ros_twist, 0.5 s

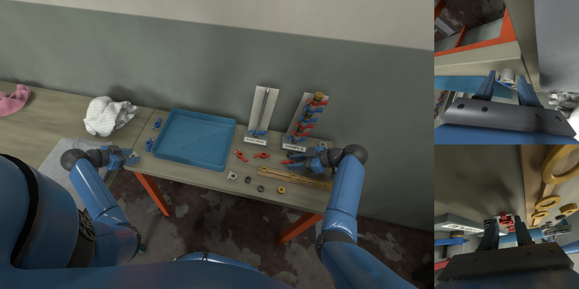R 582 -183 23, 13 69 -71, -98 18 0, 34. L 458 466 22, 61 -35 -71, 50 86 0, 47. Base. Camera 101 17 756, 56 13 -82, 23 -97 0

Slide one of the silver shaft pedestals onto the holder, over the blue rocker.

right_twist: {linear: {x: 0.000, y: 0.000, z: -0.003}, angular: {x: 0.00, y: 0.01, z: 0.00}}
right_gripper: {position: 0.020}
left_twist: {linear: {x: 0.000, y: 0.002, z: -0.006}, angular: {x: 0.00, y: 0.00, z: 0.00}}
left_gripper: {position: 0.029}
cmd_vel: {linear: {x: 0.000, y: 0.000}, angular: {z: 0.000}}
